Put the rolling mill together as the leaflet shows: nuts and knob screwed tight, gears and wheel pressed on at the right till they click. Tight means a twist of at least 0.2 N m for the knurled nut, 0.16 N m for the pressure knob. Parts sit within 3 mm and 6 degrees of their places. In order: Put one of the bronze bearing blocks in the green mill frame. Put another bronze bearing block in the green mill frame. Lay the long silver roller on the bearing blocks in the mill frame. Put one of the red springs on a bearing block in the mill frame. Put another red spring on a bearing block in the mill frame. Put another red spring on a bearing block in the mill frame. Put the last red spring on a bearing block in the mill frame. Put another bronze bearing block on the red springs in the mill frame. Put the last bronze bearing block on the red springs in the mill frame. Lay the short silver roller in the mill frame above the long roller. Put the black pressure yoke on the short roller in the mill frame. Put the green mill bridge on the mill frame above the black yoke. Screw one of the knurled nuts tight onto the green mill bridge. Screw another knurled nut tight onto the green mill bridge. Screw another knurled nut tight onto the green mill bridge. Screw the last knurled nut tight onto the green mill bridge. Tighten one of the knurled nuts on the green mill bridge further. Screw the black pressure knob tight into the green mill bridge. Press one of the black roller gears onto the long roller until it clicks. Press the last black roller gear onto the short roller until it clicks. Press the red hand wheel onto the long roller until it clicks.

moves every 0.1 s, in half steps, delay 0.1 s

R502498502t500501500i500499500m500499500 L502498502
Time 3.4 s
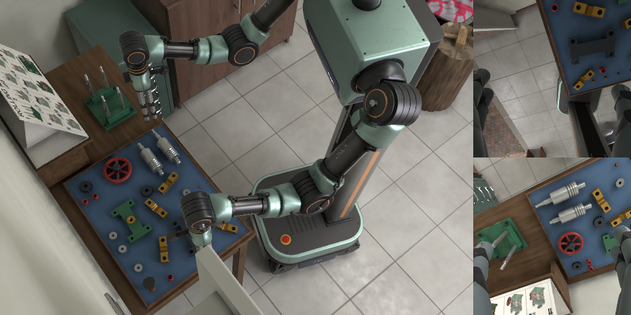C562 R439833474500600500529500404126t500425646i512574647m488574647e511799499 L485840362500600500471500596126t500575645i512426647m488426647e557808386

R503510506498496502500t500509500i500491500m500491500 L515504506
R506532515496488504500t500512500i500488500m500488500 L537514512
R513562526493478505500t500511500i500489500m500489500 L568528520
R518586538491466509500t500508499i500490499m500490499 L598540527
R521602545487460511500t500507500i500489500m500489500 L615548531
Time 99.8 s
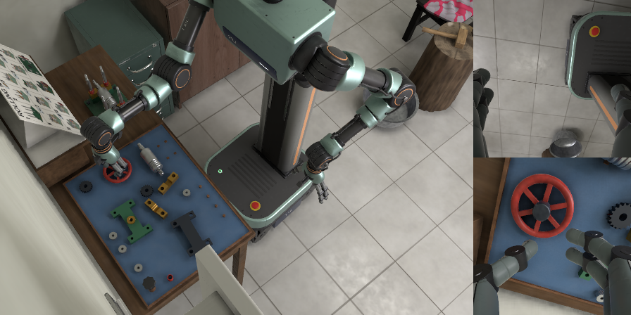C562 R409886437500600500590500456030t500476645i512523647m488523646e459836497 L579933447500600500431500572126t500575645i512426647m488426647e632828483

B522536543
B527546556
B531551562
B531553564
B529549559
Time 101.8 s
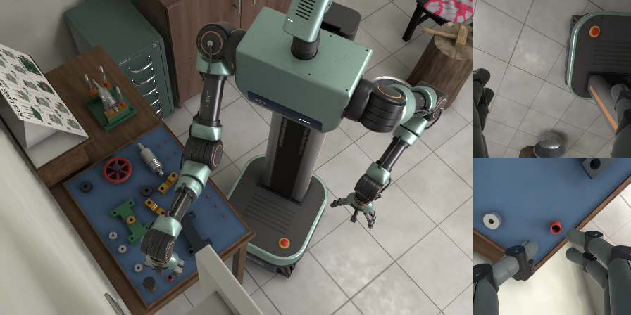C562 R458887355500600500599500488030t500476645i512523647m488523646e485836429 L615933420500600500411500546126t500575645i512426647m488426647e654828472

R502560498
R500562500
R500552502
R500536502498500500500
R500516502
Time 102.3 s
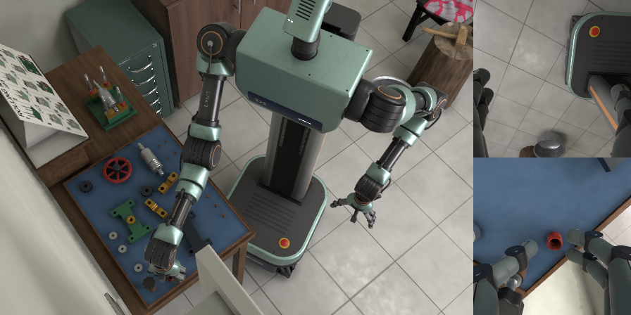C562 R458902355500600501599500487030t500476645i512523647m488523646e484836429 L615933420500600500411500546126t500575645i512426647m488426647e654828472

hold
R500498502
Rt500503500i500496500m500496500
Rt500504500i500495500m500495500
Ri500495500
Rt500504501i500495500m500495500
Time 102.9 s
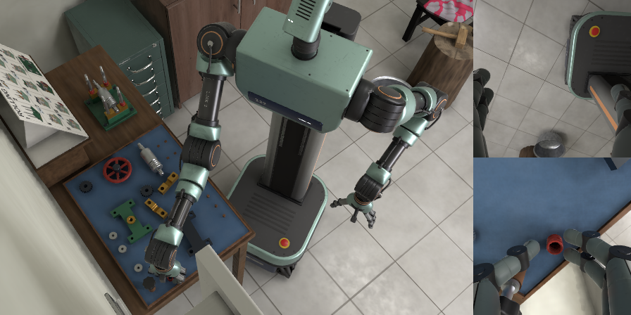C562 R458903354500600500599500487024t500478645i512520647m488519647e484836429 L615933420500600500411500546126t500575645i512426647m488426647e654828472

Rt500504501i500495500m500495500
Rt500504500i500495500m500495500
Rt500505500i500495500m500495500
Rt500506500i500495500m500495500
Rt500501500i500499500m500499500
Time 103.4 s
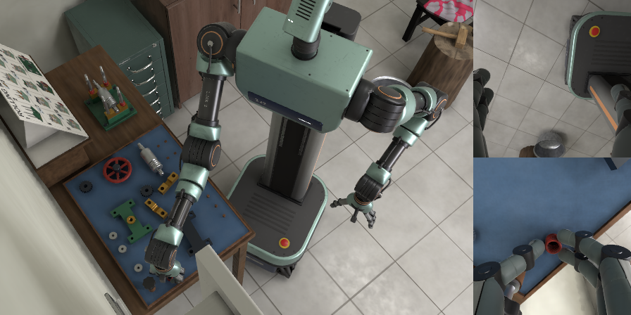C562 R458903354500600500599500487013t500484646i512513647m488514647e484836429 L615933420500600500411500546126t500575645i512426647m488426647e654828472

Rt500504498i500498499m500497498
Rt500507496i500495497m500493497
Rt500511495i500493496m500491496
Rt500509496i500493497m500492497
R500496502t500509497i500493498m500492497
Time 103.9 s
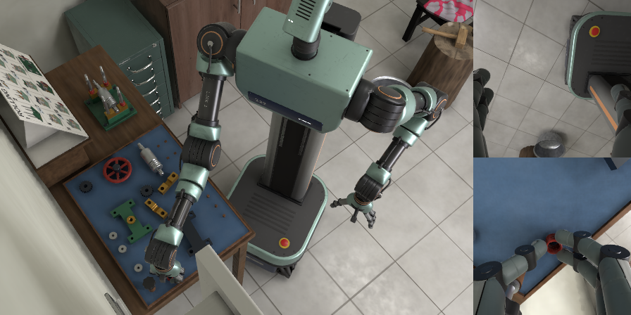C562 R458903354500600500599500487009t500486645i512511646m488512646e484836429 L615933420500600500411500546126t500575645i512426647m488426647e654828472

R500482502
R495464506
R473446523498504500500
R447436544498510498500
R423438562500516498500
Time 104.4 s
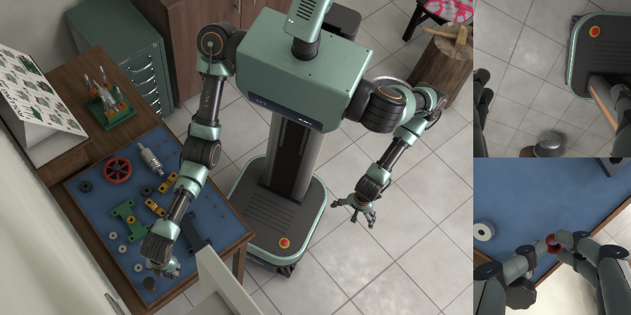C562 R454895357500600499599500485008t500486645i512511646m488512646e484838431 L615933420500600500411500546126t500575645i512426647m488426647e654828472

R409446574500518498500
R400452579498520498500
R400456579498520496500
R402456580498518496500
R400456581500518498500
